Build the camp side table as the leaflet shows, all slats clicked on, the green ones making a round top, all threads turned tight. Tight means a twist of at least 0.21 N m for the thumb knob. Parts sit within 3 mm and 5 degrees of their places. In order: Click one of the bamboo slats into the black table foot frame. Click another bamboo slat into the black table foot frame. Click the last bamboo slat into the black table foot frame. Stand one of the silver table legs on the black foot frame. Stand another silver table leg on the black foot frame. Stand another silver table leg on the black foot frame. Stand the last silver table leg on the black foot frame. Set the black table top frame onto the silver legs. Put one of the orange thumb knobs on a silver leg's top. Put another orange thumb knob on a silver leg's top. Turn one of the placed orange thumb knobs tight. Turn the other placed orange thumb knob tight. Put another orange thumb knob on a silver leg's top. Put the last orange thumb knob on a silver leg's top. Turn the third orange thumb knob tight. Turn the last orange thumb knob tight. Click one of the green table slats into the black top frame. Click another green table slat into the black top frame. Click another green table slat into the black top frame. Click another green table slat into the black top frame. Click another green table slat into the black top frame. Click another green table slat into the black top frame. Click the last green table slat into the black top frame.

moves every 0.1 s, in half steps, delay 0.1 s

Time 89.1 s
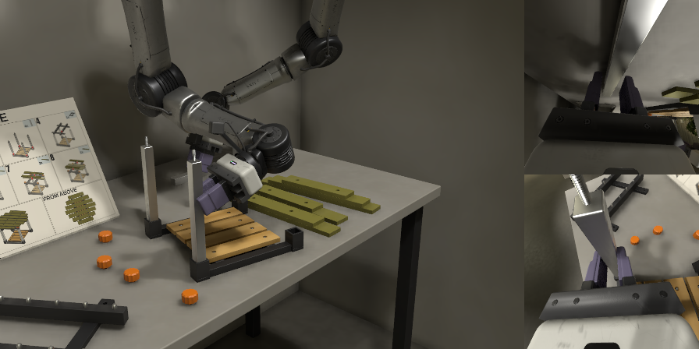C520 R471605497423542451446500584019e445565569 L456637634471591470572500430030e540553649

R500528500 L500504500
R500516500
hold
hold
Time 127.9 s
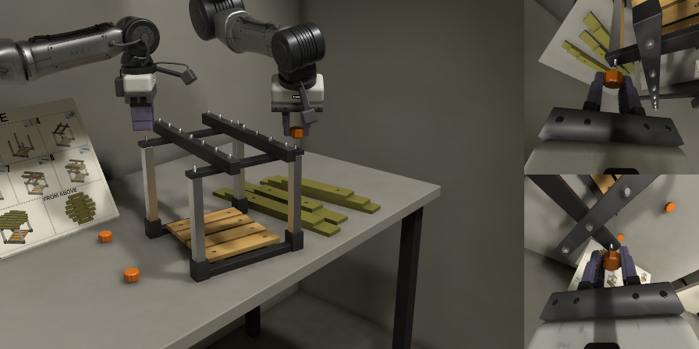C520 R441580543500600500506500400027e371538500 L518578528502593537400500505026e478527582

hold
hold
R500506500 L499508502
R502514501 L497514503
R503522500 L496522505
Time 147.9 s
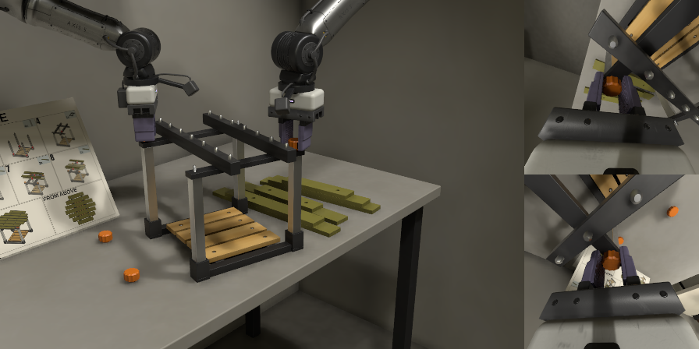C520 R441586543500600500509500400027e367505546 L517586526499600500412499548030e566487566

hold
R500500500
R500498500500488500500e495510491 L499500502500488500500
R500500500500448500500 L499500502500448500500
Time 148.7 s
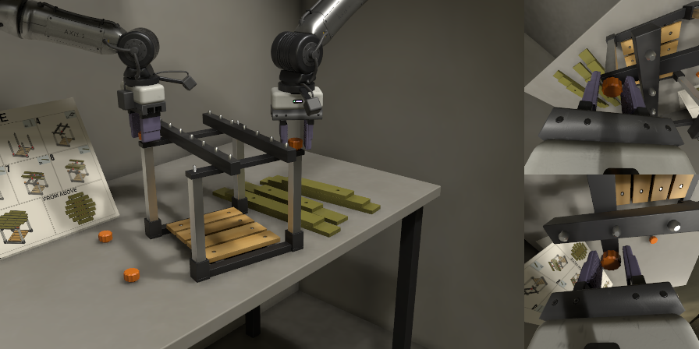C520 R441586543500600500569500427035e364513538 L517586526499600500401499485035e564488568

R500502500502378501500e496556432 L502500501500380500500
R501500498502380501500 L498500499500380500500
R501500498500380500500e507550428 L500500500500382500500
R502500501501380498500 L500500500500382500500
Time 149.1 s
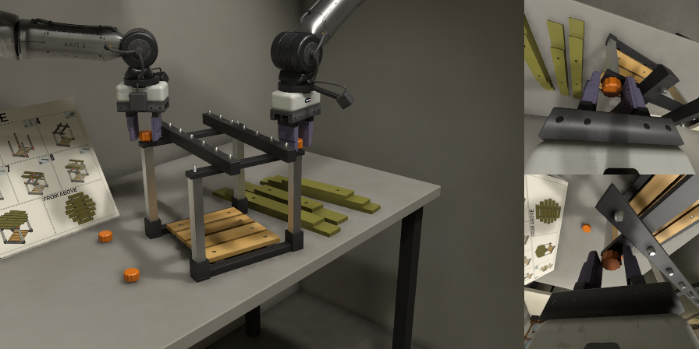C520 R441586543499600500600501504035e363524525 L517586526499600500445499416035e562489572

R500502500502378501500 L500500500500382500500
R500500500502378501500e527542426 L498500499500382500500
R503500500502378501500 L500500500500380500500
R503500500500380500500 L500500500500380500500
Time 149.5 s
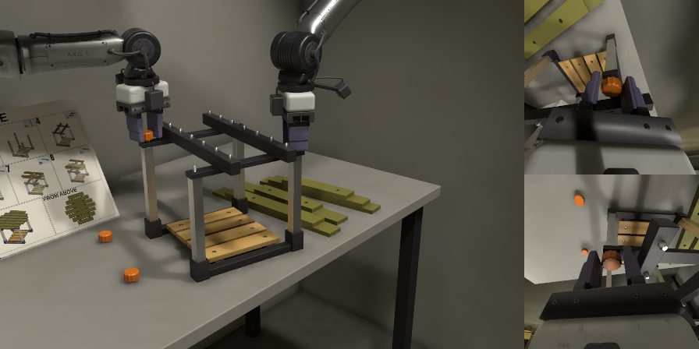C520 R441586543500600500570501572035e367533511 L517586526500600499515500401035e559490576

R502500501502378501500e543532429 L499500502500380500500
R500500503502378501500 L500500500500382500500
R503500500502378501500 L501500498500382500500
R502500501503380500500e557518430 L500500500500382500500
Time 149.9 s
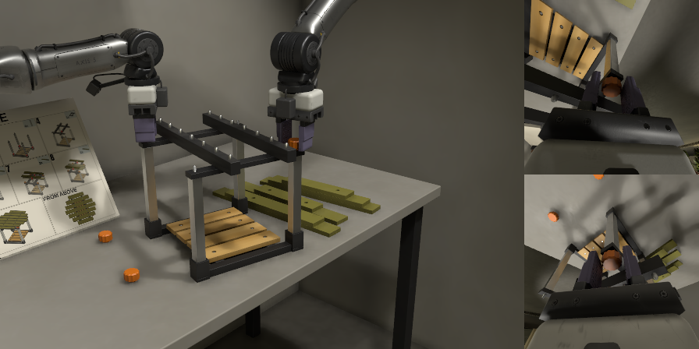C520 R441586543500600499480500598035e375539496 L517586526500600500589500455035e554492581

R500500500503380500500 L499502502500382500500
R498500499500380500500 L500502500500382500500
R500500503500378500500 L500500500500382500500
R500500503502378501500e579498441 L500500500500382500500
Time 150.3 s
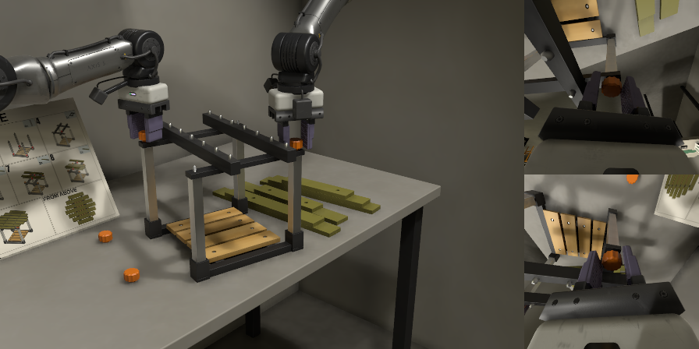C520 R441586543500600500413500549035e387542482 L517586526500600500593500536035e547495587

R500500500502378501500 L500500500500380500500
R500500497500380500500 L500500500500380500500
R499500502502392501484 L499500502500392500484
R500500500502432501500 L499500502500434500500
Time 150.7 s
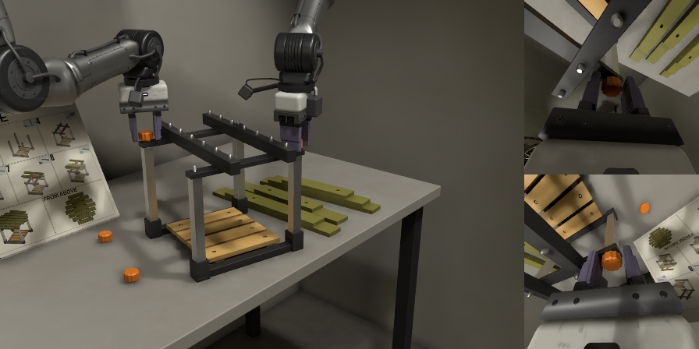C520 R441586543500600499406500466035e403541471 L517586526500600500535500594035e534499595

hold
R500500500500496500500
L500500500500500500500
hold
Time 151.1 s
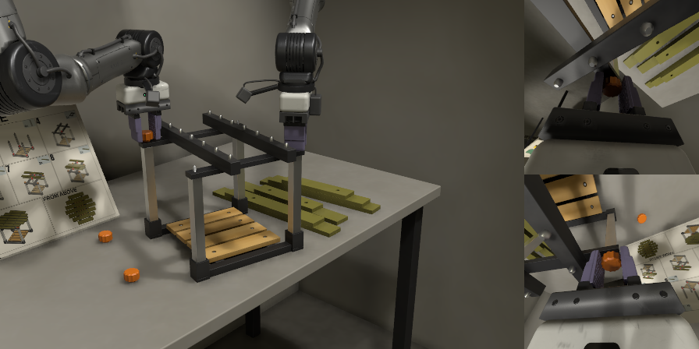C520 R441586543500600500415499448027e409540468 L517586526500600500516500599027e527502598

hold
hold
R502498501500512500500 L500500500500512500500
R502498501500552500500 L498500499500552500500
R502498501500596500500 L498500499500592500500
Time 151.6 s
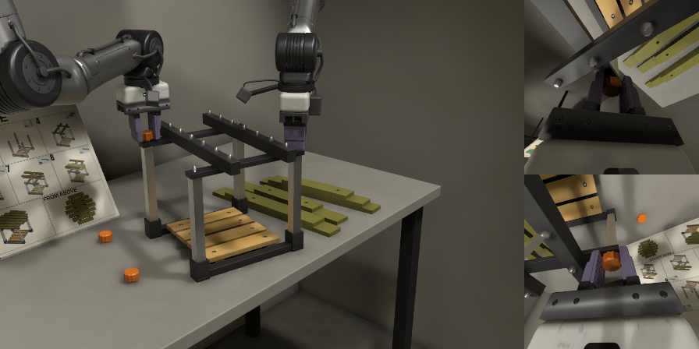C520 R441586543500600500415499448026e409540469 L517586526500600500516500599026e527501598

R502500501500618500500 L500500500500614500500
R500500500498622499500 L500500500500618500500
R500500500498622499500e427502552 L500500500500620500500
R500498500498622499500 L502500501500618500500
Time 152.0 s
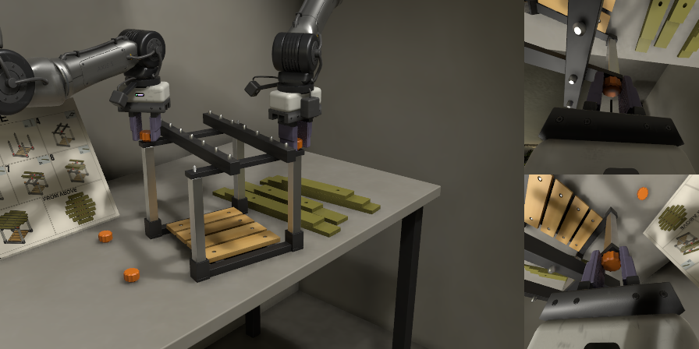C520 R441586544499600500402499522026e394542477 L517586526500600500579500561026e542497591

R501498498500620500500 L502500501500618500500
R500500500500620500500 L502500501500618500500
R500500500498622499500e441486566 L500500500500618500500
R500498500498622499500 L500500500500618500500
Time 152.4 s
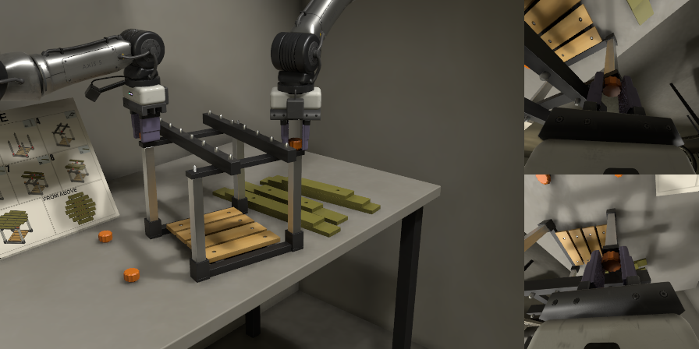C520 R441586543499600500453500588026e380541490 L517586526500600500598500482026e551493584

R501498498500622500500 L500500500500618500500
R501500498500622500500e457470571 L500500500500620500500
R500500500498622499500 L501500498500620500500
R498498499498620499500 L501500498500618500500
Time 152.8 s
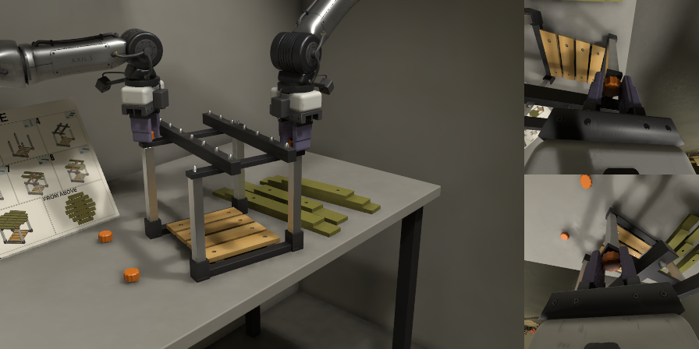C520 R441586543499600500537500593026e370536504 L517586526500600500552500414026e557491578

R498498499500622500500e473460571 L502500501500618500500
R500500500500620500500 L502500501500618500500
R500500500499620502500e487456570 L501500498500618500500
R499500502499620502500 L500500500500618500500
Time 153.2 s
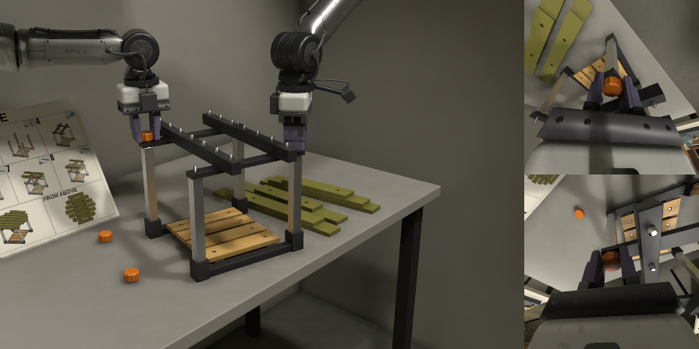C520 R441586543500600500594500533026e364528519 L517586526499600500471500404026e561489574

R500498500498622499500e495450566 L500500500498620499500
R499498502498622499500 L500500500498620499500
R499498502500622500500e506448562 L501500498500618500500
R500498500500622500500 L501500498500620500500
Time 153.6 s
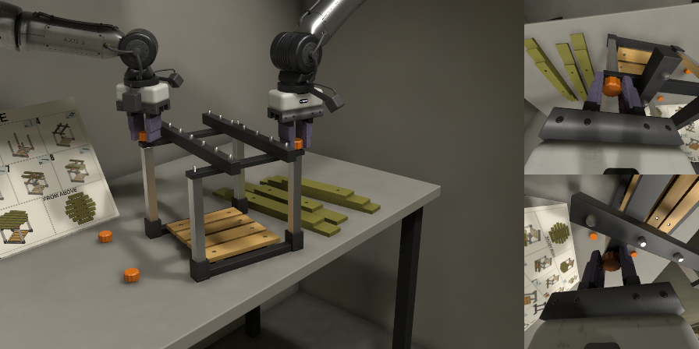C520 R441586543500600500587500450026e363518532 L517586526500600500409500458026e563488570

R500498500500622500500e517444558 L501500498500620500500
R499498502499610502500 L500500500500608500500
R500498500499568502500 L501500498500566500500
R500498500500526500500 L500500500500526500500
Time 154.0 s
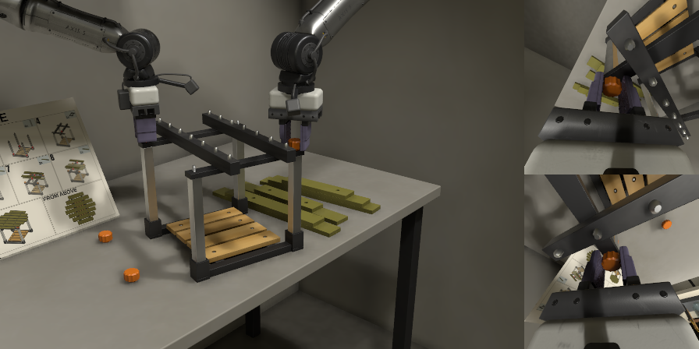C520 R441586543500600500521500402026e366507544 L517586526500600500407500537026e565487566

R500500500500504500500
hold
hold
R500498500500500500510 L500500500498500499510
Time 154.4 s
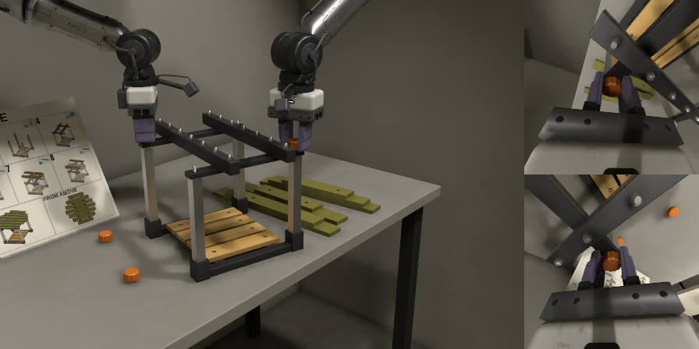C520 R441586543500600500509500400026e367505546 L517586526499600500412499548026e566487565

R500498500500500500508 L500500500498500499508
L500500500500500500500
L501500498
hold
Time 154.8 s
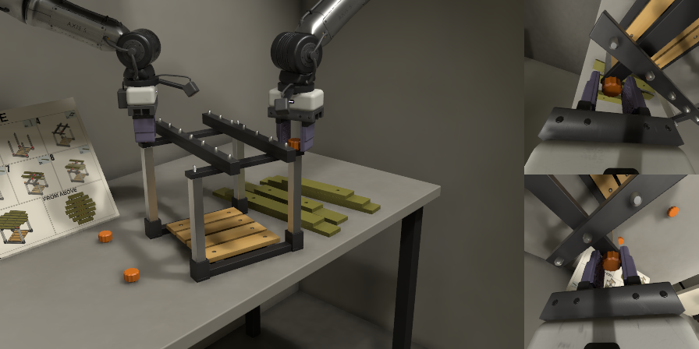C520 R441586543500600500509500400032e367505546 L517586526500600500412500548036e566487566

hold
R500500500500490500500 L500500500500490500500
R500500500500448500500e487530474 L500500500500448500500
R498502499500404500500 L500500500500406500500
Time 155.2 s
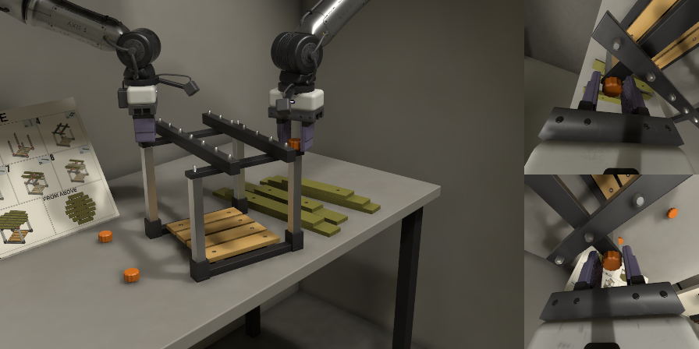C520 R441586543500600500515500401034e367505546 L517586526500600500410500543034e566487566

R498502496500382500500e478558441 L500500500500386500500
R501500498502380501500 L500500500500382500500
R503500500502378501500e492556434 L500500500500380500500
R501500498500378500500 L498500499500382500500
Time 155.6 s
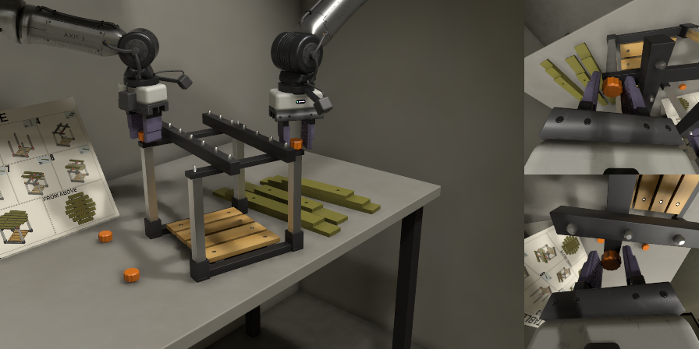C520 R441586543499600500582500443034e364515536 L517586526500600500406500465034e564488569

R498502499500378500500e500554430 L500500500500382500500
R500502500502378501500 L500500500500380500500
R503500500502380501500e514548429 L500500500500382500500
R503500500503378500500 L500500500500382500500
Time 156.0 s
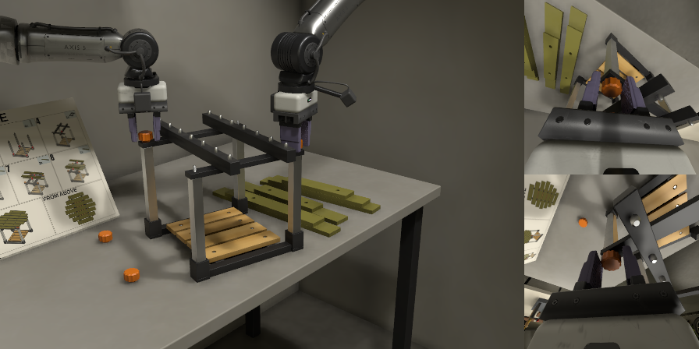C520 R441586543500600499597501526034e364526522 L517586526500600500464500407034e561489573

R501500498502378501500 L500500500500380500500
R500500500502380501500e529538426 L500500500500380500500
R502500501500380500500 L500500500500382500500
R500502500500378500500 L500500500500382500500
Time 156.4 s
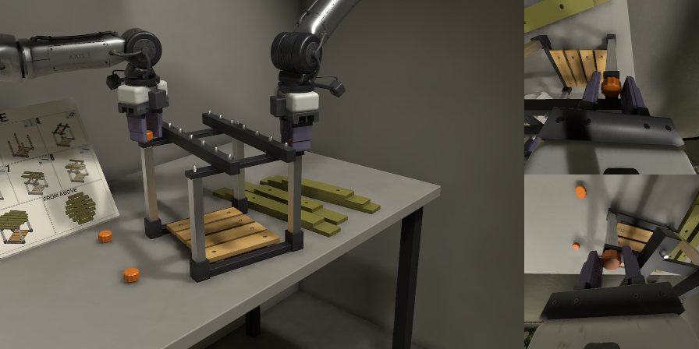C520 R441586543499600500543500590034e368534507 L517586526500600500546500411034e558490577

R502500501502378501500e547528430 L500500500500382500500
R502500501502378501500 L499500502500382500500
R503500500502380501500 L500500500500382500500
R500500503502380501500e563514432 L498500499500382500500
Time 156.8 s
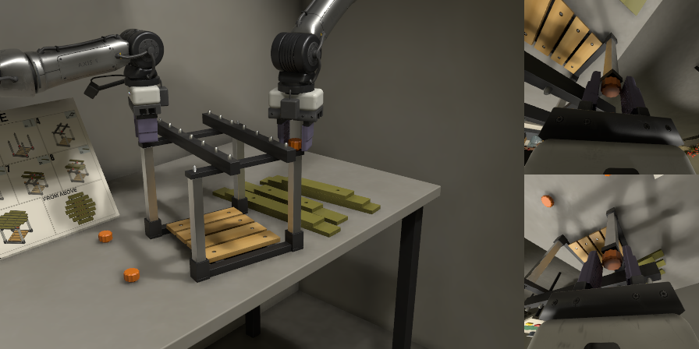C520 R441586543500600499460501591034e378540492 L517586526500600500597500474034e553492582

R499500502502378501500 L500500500500380500500
R500500500500380500500 L501500498500382500500
R500500500502380501500 L500500500500382500500
R500500503502380501500 L499500502500382500500e429526543
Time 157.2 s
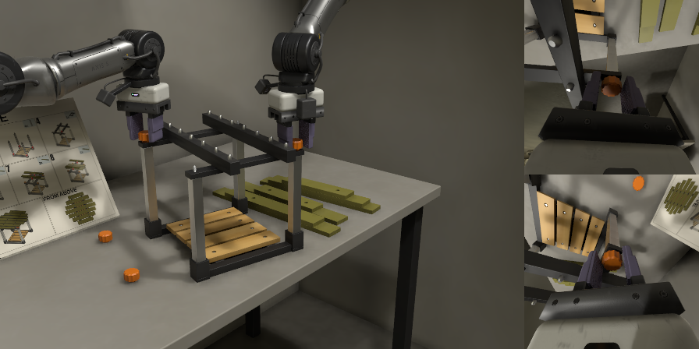C520 R441586544500600499404500529034e391542479 L517586526500600500584500555034e545495589

R500500500502378501500 L500500500500380500500
R500498500502390501484 L499500502500392500484
R498498499502430501500 L499500502500432500500
R500500500 L500500500
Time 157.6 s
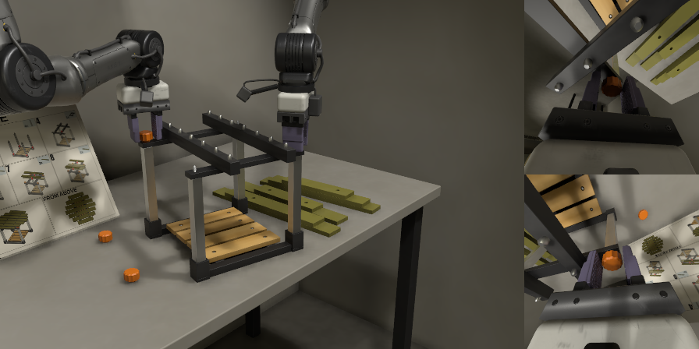C520 R441586543500600499413499452034e406540470 L517586526500600500520500598034e530501597

hold
hold
hold
R502500501500512500500 L500500500500510500500
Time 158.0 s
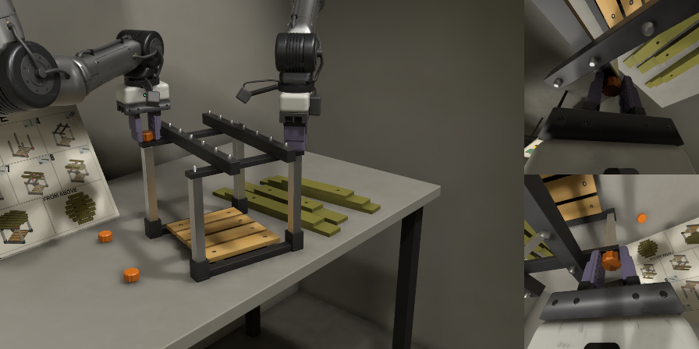C520 R441586543499600500415499448026e408540469 L517586526500600500516500599027e527502598

R502498501500552500500e470506514 L500502500500552500500
R502498501498594499500 L500502500500594500500
R502500501500618497500 L500502500500616500500
R500500500500622497500 L500500500500618500500
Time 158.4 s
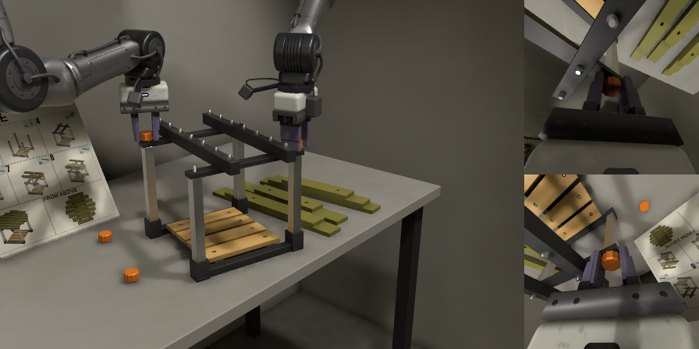C520 R441586544499600500401499490026e403541472 L517586526500600500557500583027e535499595

R501498498498622499500 L500500500500618500500
R501498498500622500500 L500502500500620500500
R501500498498620499500e436492559 L500500500500620500500
R500500500498620499500 L500500500500618500500
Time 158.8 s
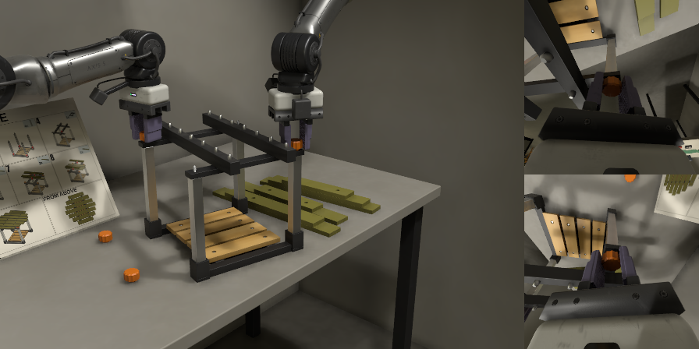C520 R441586543499600500421499561026e386542483 L517586526500600500597500523027e547495587

R501498498498622499500 L503500500500618500500
R500498500498622499500e447480568 L502500501500618500500
R498500499498622499500 L500502500500620500500
R501500498499620502500 L501502498500620500500
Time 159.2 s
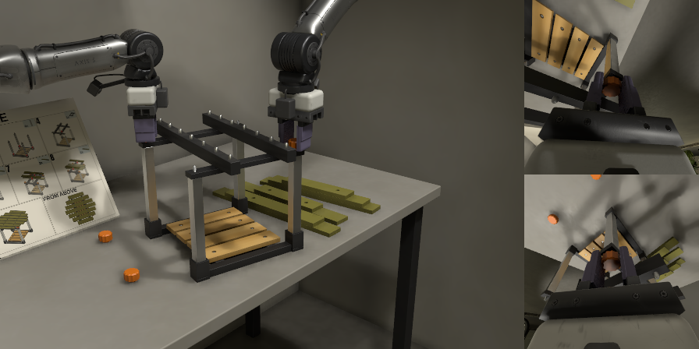C520 R441586543500600500505500600026e374539497 L517586526500600500576500435027e555492581

R498498499499620502500e465468572 L500500500500618500500
R498498499499622502500 L500500500500618500500
R498500499498622499500 L501500498500618500500
R500500500499622502500e480456572 L501500498500618500500
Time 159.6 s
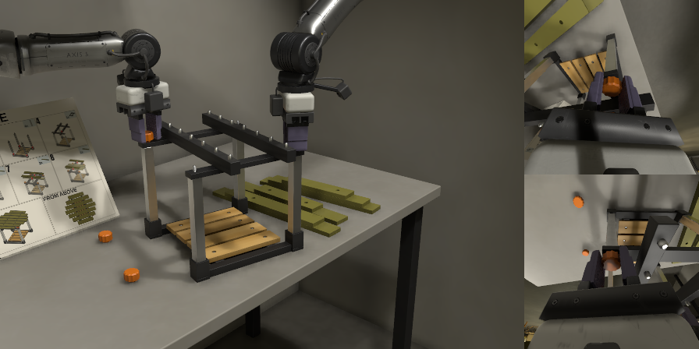C520 R441586543500600501579500561026e366532511 L517586526500600500502500400027e559490576

R500500500499622502500 L503500500500618500500
R498500499499622502500e491454568 L503500500500620500500
R498500499499622502500 L503500500498620499500
R498500499500622500500 L501502498498620499500
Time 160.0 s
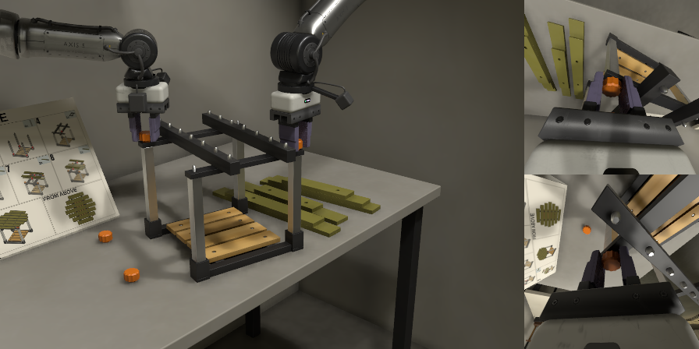C520 R441586543500600500598500481026e363523526 L517586526499600500427499432027e562489572

R500500500500624500500e508446563 L502502501500620500500
R500498503499626502500 L502502501500622500500
R502498501499624502500e520444558 L502500501501622498500
R502498501500612500500 L502500501501612498500
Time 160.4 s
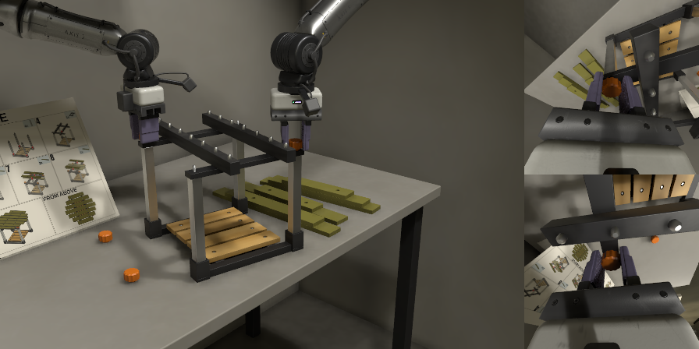C520 R441586543500600500549500413027e364512539 L517586526499600499400499508027e564488568

R500498500500572500500 L502500501500570500500
L502500501500528500500
hold
L501500498
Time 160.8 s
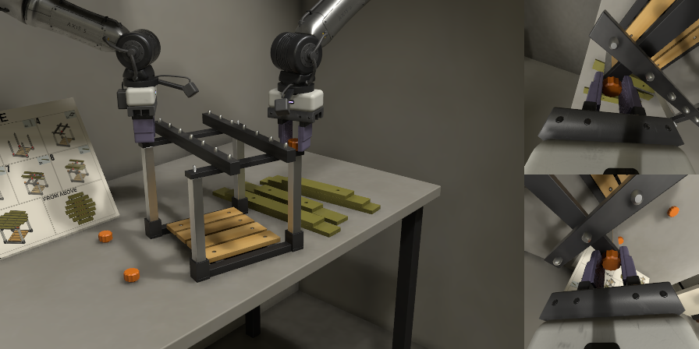C520 R441586543499600500510500401026e367505546 L517586526500600500412500547027e566487566

R503498500500502500511 L501500498500500500511
hold
hold
hold
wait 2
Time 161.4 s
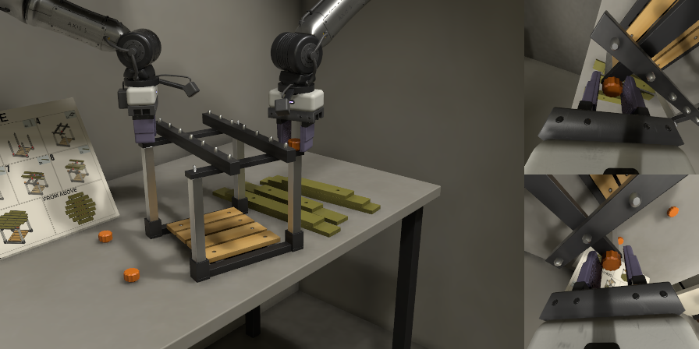C520 R441586543500600500509500400037e368505546 L517586526500600500412500547038e566487565

R499496502 L499496502
R500482500 L500480500
R496464499500496500500 L500462500500496500500
R482452488500484500500e466488501 L498442493500480500500
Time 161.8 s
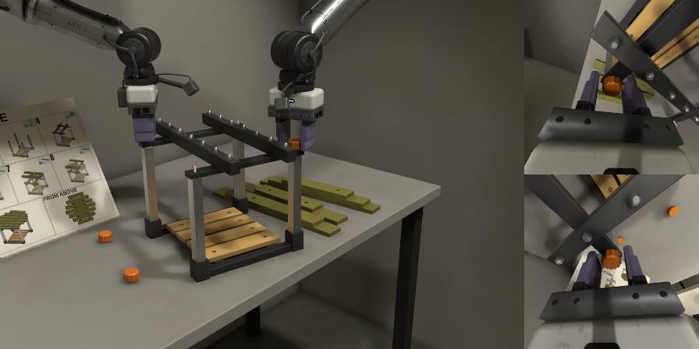C520 R441585543499600500509500400037e367504547 L517585526500600500412500547038e566487566

R460456473500470500500e445496486 L493434484500460500500
R431482454500458500500e421510464 L484440466500438500500
R409510441500452500500e406520444 L475456451500422500504
R398530432500452500500e400528426 L465472438500416500500
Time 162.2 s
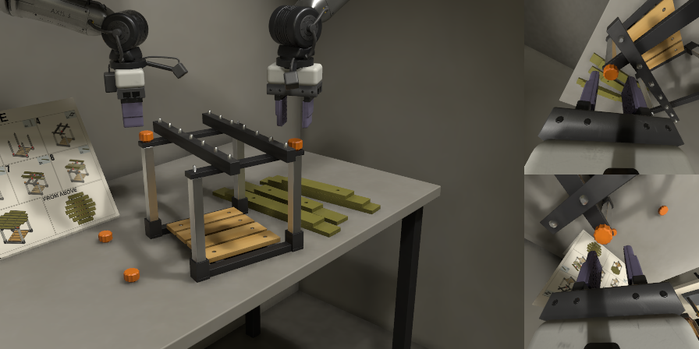C520 R434577539500600500527500404037e357503544 L516573523500600500403500524038e568481567

R396538431500456500500e403526416 L461482434500416500500
R399546433500460500500e408520410 L458488435500416500500
R401550438500460500500e415514405 L454494436500414500500
R401554438499460502500e422510403 L448500437500414500500
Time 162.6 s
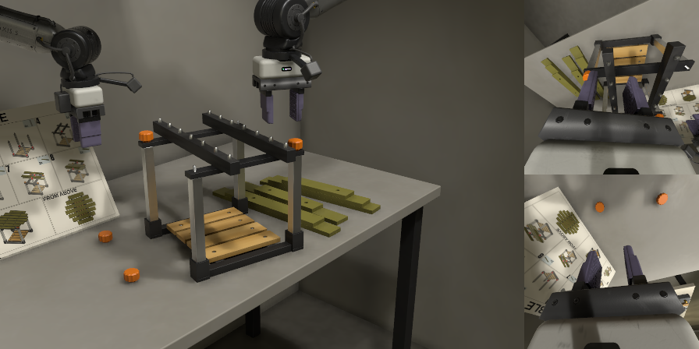C520 R413584525500600500556500417037e337508528 L508568510500600500406500465042e565492562

R403556439499462502500e429506401 L446504440500416500500
R404560440500462500500e436502401 L443508446500416500500
R409560444500462500500e446498405 L441512449500416500500
R417558450500464500500e459498415 L436516455500414500500
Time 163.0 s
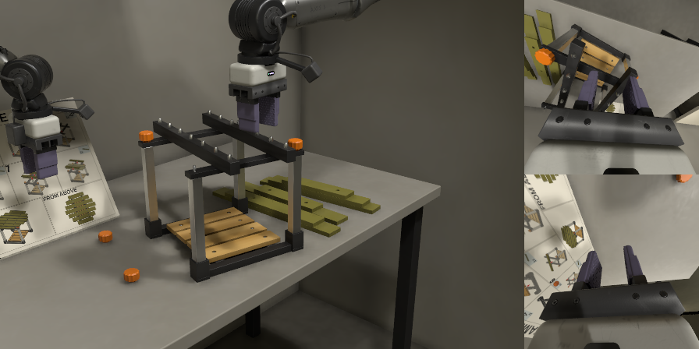C520 R393595512500600500577500436037e323509508 L498569498500600500443500418042e555509555

R432550460500470500500e472498430 L435516460498414499500
R456534475502482501500 L433520468500416500500
R477518487502492501500 L432524473500416500500
R493508496 L431528480500414500500
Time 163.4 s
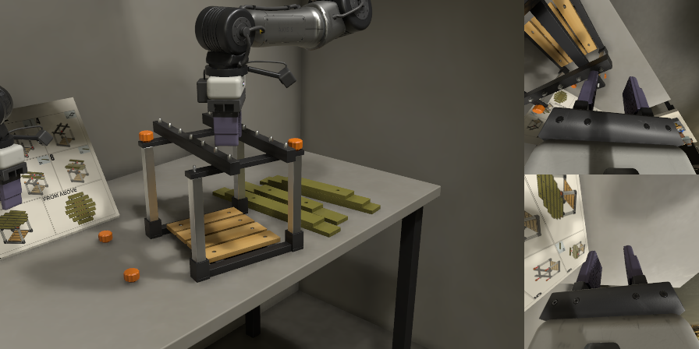C520 R379606504499600500588500453037e316509493 L484572490499600500500500400042e538525552

R496502499 L429532486500416500500
L427536492500416500500
L426540496500416500500
L425544503500416500500
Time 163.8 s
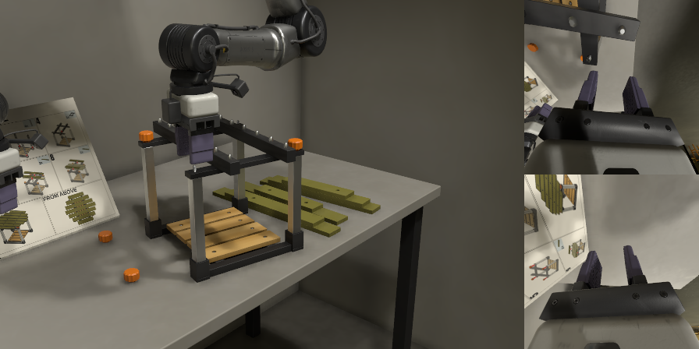C520 R378607503499600500589501454037e316509492 L470579486499600500556500417042e516535554

R502500501 L427550510498418499500
L428558516498418499500
L431566521500420500500
L434576524500422500500
